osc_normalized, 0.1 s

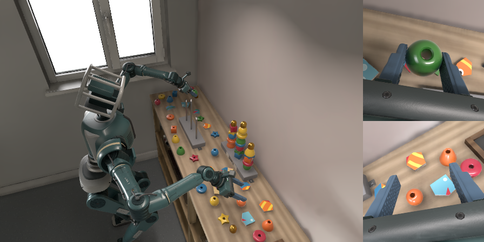R 561 -528 184, 76 -28 -59, -34 -94 0, 71. L 630 296 195, 70 -2 -72, -3 -100 -1, 46. Base. Camera 111 -1122 1166, 22 75 -63, 95 -30 -3

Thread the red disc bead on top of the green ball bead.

[0.017, -0.070, -0.061, 0.007, 0.025, -0.051, -0.29, -0.104, -0.061, 0.077, 0.000, 0.000, 0.000, 0.34, 0.000, 0.000, 0.000]
